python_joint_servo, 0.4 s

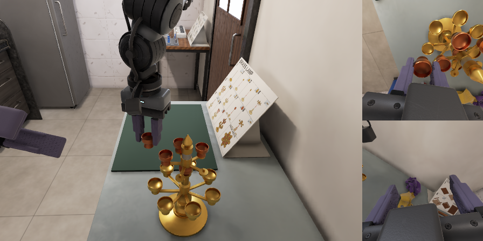R joints -38 12 3 134 -22 -11 -41, 398 -170 430, 89 42 -17, 38 -48 79, 94. L joints 74 20 -107 101 -71 -19 -85, 371 66 269, 0 0 -100, 97 25 0, 32. Torso joints 726. Base. Camera 651 -263 597, -42 72 -55, 85 52 3
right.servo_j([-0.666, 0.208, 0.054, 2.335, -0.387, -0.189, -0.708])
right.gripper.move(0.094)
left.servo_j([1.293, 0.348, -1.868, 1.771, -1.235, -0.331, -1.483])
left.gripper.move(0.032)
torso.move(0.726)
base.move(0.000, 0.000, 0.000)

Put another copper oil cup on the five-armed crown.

right.servo_j([-0.667, 0.210, 0.056, 2.339, -0.389, -0.192, -0.705])
left.servo_j([1.364, 0.250, -1.863, 1.484, -1.211, -0.171, -1.657])
left.gripper.move(0.023)
torso.move(0.725)
